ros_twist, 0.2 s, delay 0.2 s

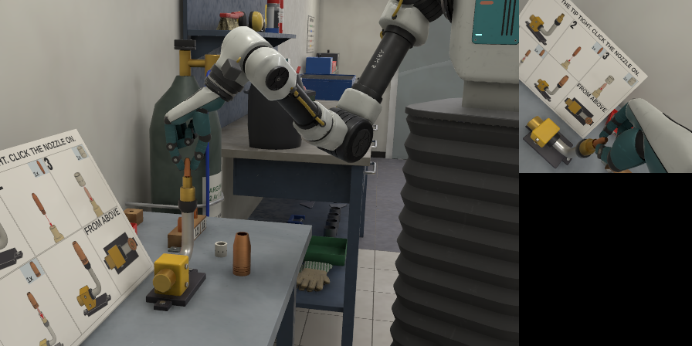R 487 -380 1037, 1 1 -100, 62 -79 -1, 0, tips 14 35 124, 16 56 125, 7 44 64, -10 42 56, -22 41 51. Base. Camera 1182 364 1256, -75 -62 -23, -64 77 2

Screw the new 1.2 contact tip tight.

twist: {linear: {x: 0.000, y: 0.001, z: 0.003}, angular: {x: -0.01, y: 0.01, z: -1.02}}
gripper: {position: 0.000}
thumb: {thumb_x: 0.005, thumb_y: 0.006, thumb_z: -0.004}
index: {index_x: 0.000, index_y: 0.000, index_z: 0.000}
middle: {middle_x: 0.000, middle_y: 0.000, middle_z: 0.000}
ring: {ring_x: 0.000, ring_y: 0.000, ring_z: 0.000}
little: {little_x: 0.000, little_y: 0.000, little_z: 0.000}
cmd_vel: {linear: {x: 0.000, y: 0.000}, angular: {z: 0.00}}
